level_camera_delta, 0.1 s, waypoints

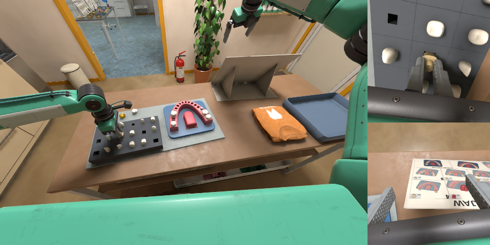R 260 208 707, 2 91 42, 95 -15 28, 110. L -297 472 314, 1 100 1, 25 1 -97, 14. Base. Camera 549, 0 78 62, 100 0 0

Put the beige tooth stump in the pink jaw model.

R500500499500500500500 L505477502499500500486 B500500500
